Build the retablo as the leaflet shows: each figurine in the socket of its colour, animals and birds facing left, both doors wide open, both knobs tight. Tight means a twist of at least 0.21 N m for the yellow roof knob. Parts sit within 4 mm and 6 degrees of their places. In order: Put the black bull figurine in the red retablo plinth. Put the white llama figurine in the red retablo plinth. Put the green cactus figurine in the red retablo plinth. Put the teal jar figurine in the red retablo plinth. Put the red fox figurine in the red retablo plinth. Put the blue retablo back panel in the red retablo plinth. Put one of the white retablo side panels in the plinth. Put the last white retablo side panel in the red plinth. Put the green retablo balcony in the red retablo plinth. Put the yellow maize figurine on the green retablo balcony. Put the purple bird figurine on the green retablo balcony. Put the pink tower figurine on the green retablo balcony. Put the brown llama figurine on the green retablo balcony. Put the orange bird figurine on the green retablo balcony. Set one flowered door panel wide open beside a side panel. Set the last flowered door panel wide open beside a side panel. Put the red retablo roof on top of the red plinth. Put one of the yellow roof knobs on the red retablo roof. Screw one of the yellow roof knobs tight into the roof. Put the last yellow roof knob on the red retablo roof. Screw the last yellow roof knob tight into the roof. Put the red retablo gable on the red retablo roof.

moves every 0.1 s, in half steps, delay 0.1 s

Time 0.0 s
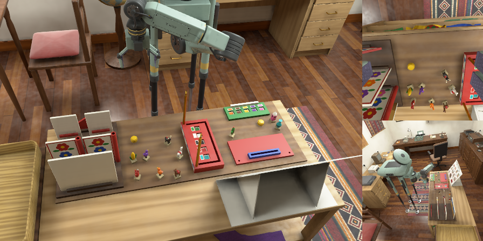C547 R464688493500600500599500515120e548662492

hold
R500494500
R500480500e500482500
R500464500e500464500
R500452500e500452500
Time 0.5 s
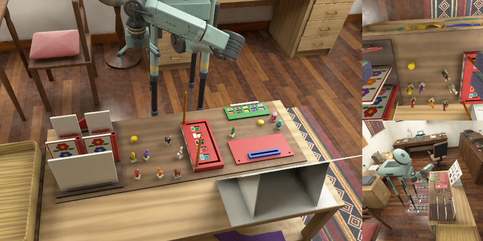C547 R465685493500600500599500515120e548660492

R500450500e498452501
R500452500e498454501
R500464500e502462499
R500480500e504474499
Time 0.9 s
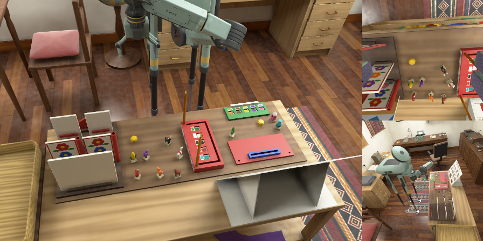C547 R464675493500600500599500515120e548650492

hold
hold
hold
hold
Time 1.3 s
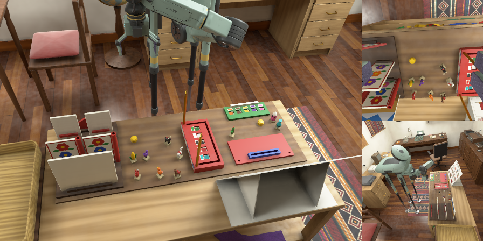C547 R465674493500600500599500515120e548647492

hold
B500497500
B501490500
B503482500
B504474500
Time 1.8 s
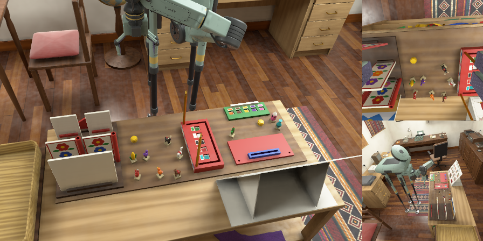C547 R461673492500600500599500515120e545647491

B504468500
B505463500
B505461500
B505460500
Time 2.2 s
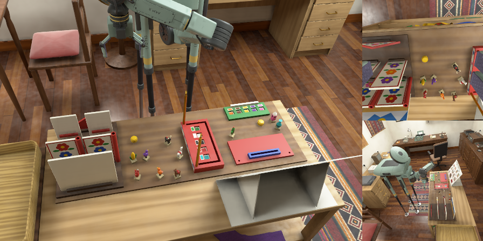C547 R449673489500600500599500515120e534647488

B505462500
B505465499
B504470499
B503477500
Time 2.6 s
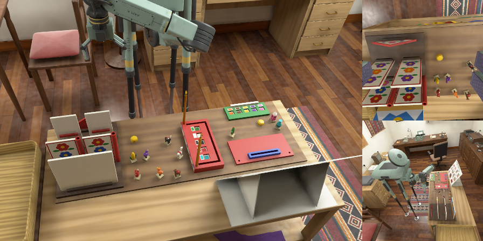C547 R433674484500600500599500515120e519647484

B502485500
B501493500
hold
hold
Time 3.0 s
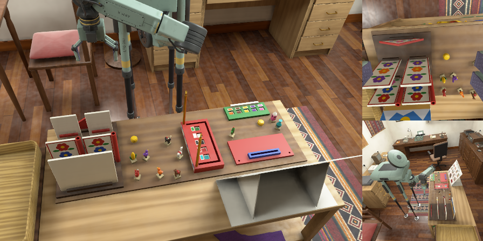C547 R428674483500600500599500515120e512647481

hold
hold
R511502494500496500500
R528504489500492500460
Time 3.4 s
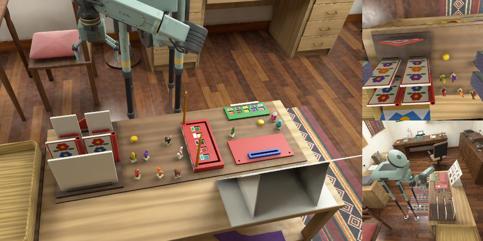C547 R429674482500600500599500516120e513647482

R554520478500484500460
R573540467500478500460e575532529
R588562460500474500460e592522553
R593576458500472500460e594530559
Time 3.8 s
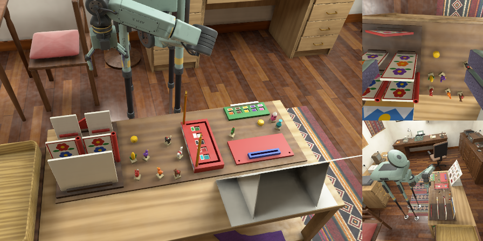C547 R440679477500600500596500528104e522651485

R594584460500472500460e586534562
R592586459500472500460e576526567
R593586458499472498460e569528567
R592584460499472498460e559542556
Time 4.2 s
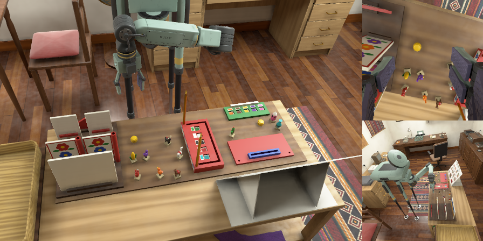C547 R460697468500600500588500547068e540658498

R588582462499474498500
R590584459499474498500
R590586459497472499500
R588588462498472501500
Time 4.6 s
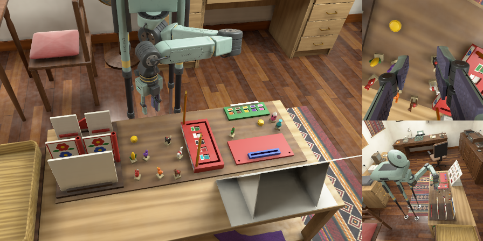C547 R479715460500600501578500563033e551667509

R577588466498478501500
R561584473499482498500
R537566483
R514540491499494498500
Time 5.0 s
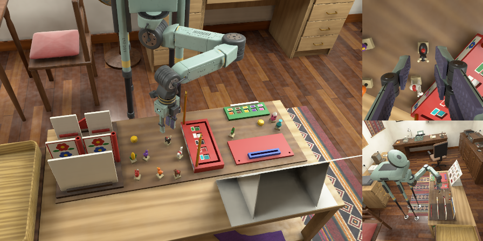C547 R494733454500600501567500574033e557678517

R503518497
hold
hold
hold
hold
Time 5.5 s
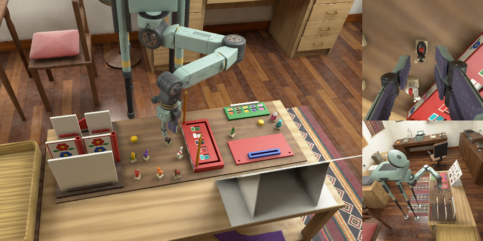C547 R495737453500600500566500575033e558681517

R497524499500504500500
R495548497498506501500
R495560497
R500556500500502500500
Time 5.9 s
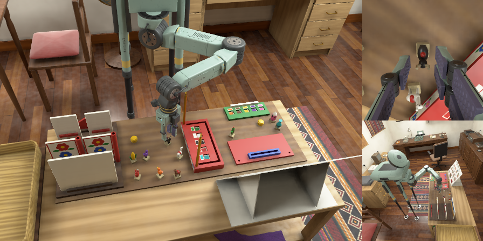C547 R494745453500600500568500573033e558685517

R500544500
R500534500
R500522500
R500512500
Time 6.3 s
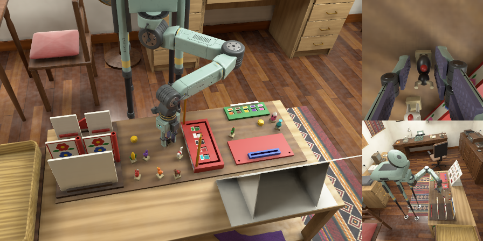C547 R494752453500600500568500573033e558688517

hold
hold
R500500500500500500467
hold
hold
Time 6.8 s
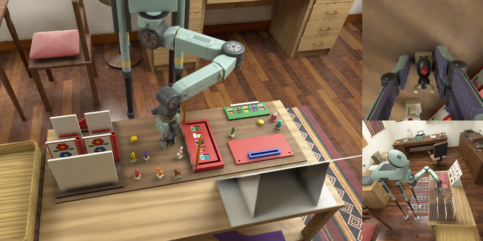C547 R494753453500600500568500573032e558688517

hold
hold
hold
hold
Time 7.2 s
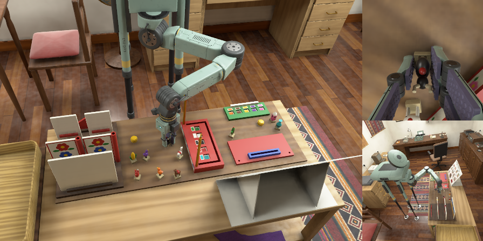C547 R494753453500600500568500573022e558689517

hold
R503486501500498500500
R504466501500494500500
R511440501500478500500
R521426499500456500500
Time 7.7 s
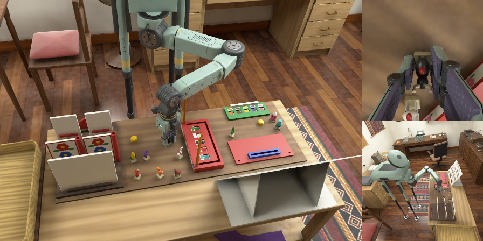C547 R494750453500600500567500574021e558687517

R533438497500432500500
R541460497500414500500
R548482499500402500500
R551494500500398500500e511492532
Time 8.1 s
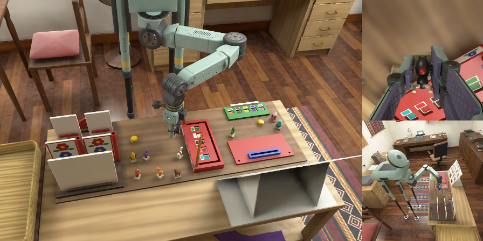C547 R500737453500600500528500596021e559680521

R550500498500398500500e510496530
R549500496500400500500e506492525
R550500498500400500500e507490527
R550500498500400500500
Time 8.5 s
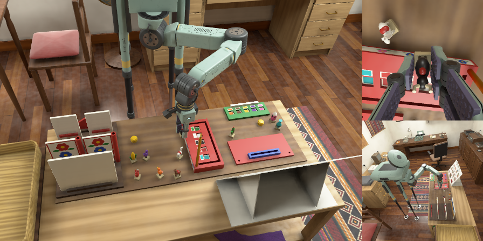C547 R511737452500600500456500590021e561678527

R548500499499400498500
R550500498499398498500
R548500499498402501500
R546500499498406501500
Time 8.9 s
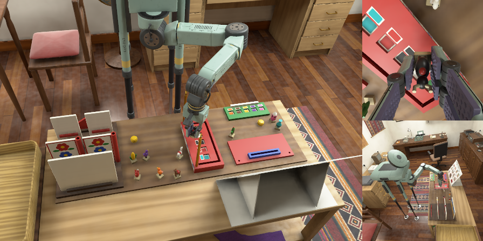C547 R522737452500600500405500530021e562675534

R535504499500424500500
R527510497500444500500
R515522499500470500500
R506528500499488498500
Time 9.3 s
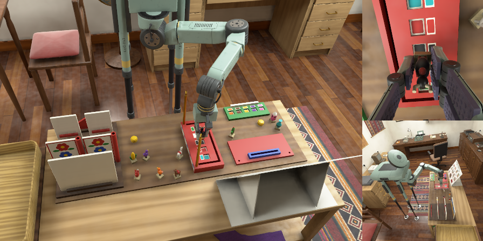C547 R529738451500600500401500484021e563674536

R500520500
hold
hold
hold
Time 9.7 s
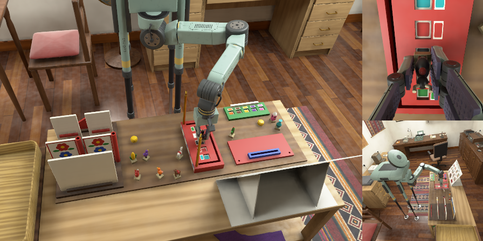C547 R530741451501600499402501478021e563675536

hold
R500502500
R500506500501500502500
R500510500
R500512500
R500512500502500499500
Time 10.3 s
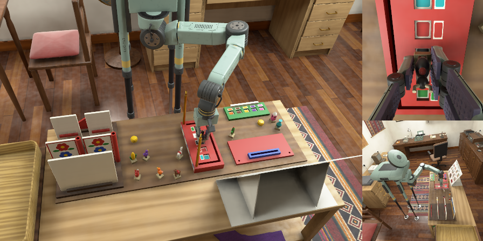C547 R530743451500600500402500478021e563676536

R500512500
R500512500
R500512500501500502500
R500510500
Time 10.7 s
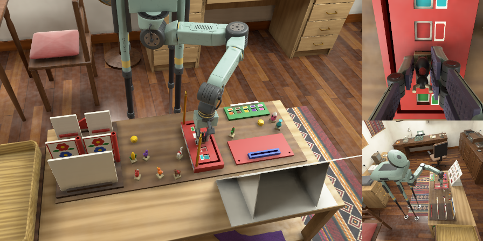C547 R530745451500600501402500478021e563677535

R500510500
R500508500
hold
hold
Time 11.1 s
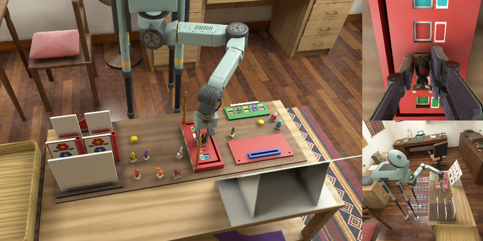C547 R530746451499600501402499479021e563678535

R500502500500500500514
R500496500500500500511
R500484500
R499464498e498488501
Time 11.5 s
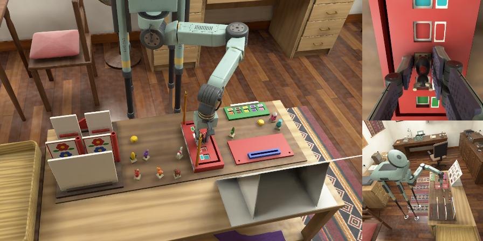C547 R530746451499600501402499479029e563678535

R499436498e496474499
R494416496500506500500e494466496
R478422484500524500500
R454448471500546500500
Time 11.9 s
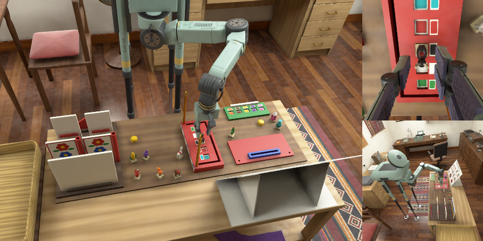C547 R529732451499600500402499482033e562673535

R429474452500572500500
R414494445500588500500
R417520448500584500500
R433540459500568500500
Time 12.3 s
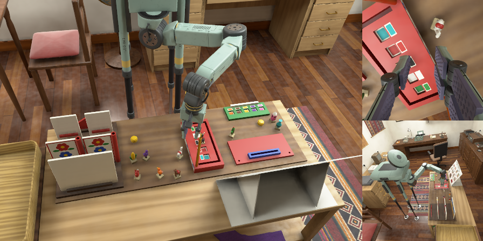C547 R514728441500600501406499534033e558671522

R462548475500540500500
R481542487499520503500
R494524496
hold
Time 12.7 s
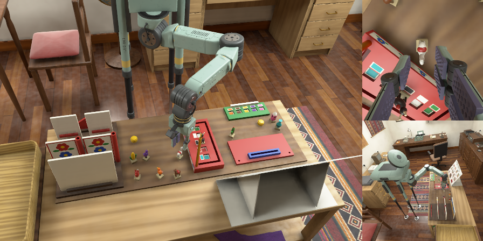C547 R506737436499600501418499558033e555677512

hold
hold
R503524501499502498500
R503548501501504496500
R502560499
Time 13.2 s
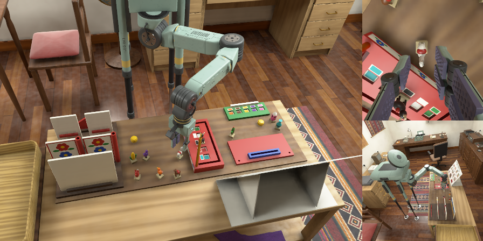C547 R506738436499600500418499558033e555677513

R500554500
R501546502
R503534501
R500522500
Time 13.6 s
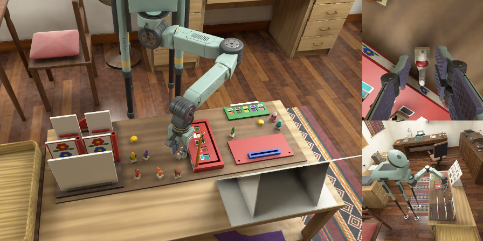C547 R507750437501600501419500559033e555682512

R500514500
hold
hold
R500500500500500500468
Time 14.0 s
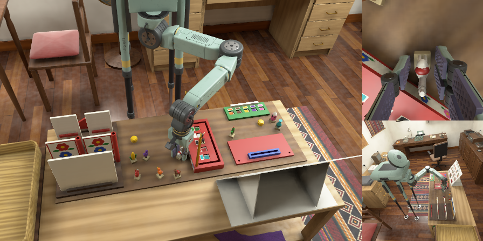C547 R507753437501600501419500559033e555684512

hold
hold
hold
hold
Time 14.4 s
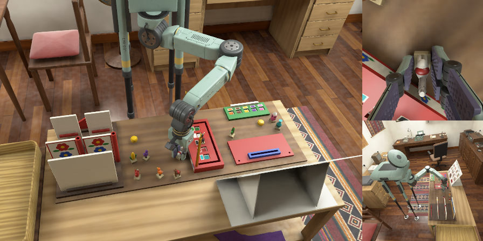C547 R507753436501600501419500559022e555684512

hold
hold
hold
R500488500
R503472501500498500500
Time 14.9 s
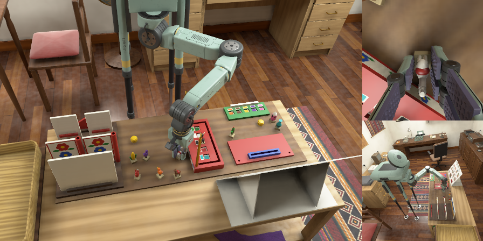C547 R507753436501600501419500559021e555684512

R507446508498492501500
R513426521500482500500
R525416542500464500500e519464551
R536424564501446502500e524464572
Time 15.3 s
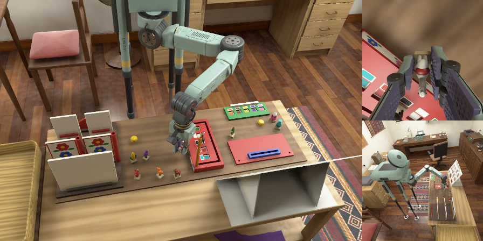C547 R508743438501600500416501554021e556679515

R547444583501432502500e528466594
R554468591501424502500e525472606
R560494577501428502500e520488597
R562510553500440500500e513500576
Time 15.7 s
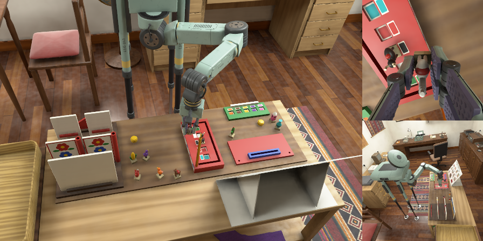C547 R519731456500600499400500505021e563671538

R547536526502460499500
R528552509502476499500
R513550502500488500500
R504536501500496500500
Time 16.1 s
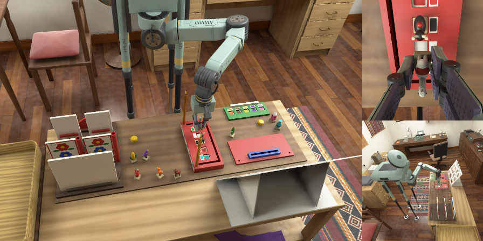C547 R527737461500600500402500480021e564674544

R500518500
hold
hold
R500500500
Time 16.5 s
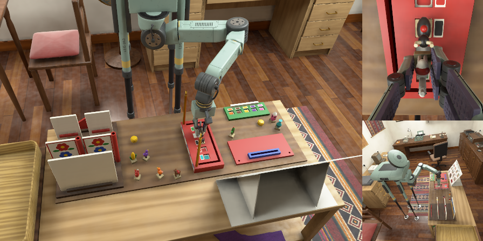C547 R527742461500600500402500478021e564676544

hold
R500506500
R500510500
R500512500
R500512500
R500512500
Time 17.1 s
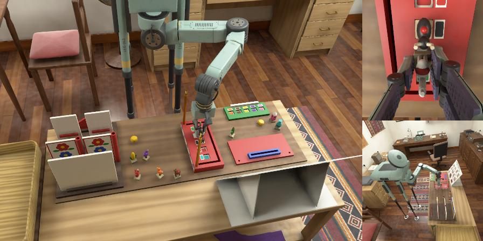C547 R528743461500600500402500478021e564677544

R500512500
R500510500
R500510500
R500510500
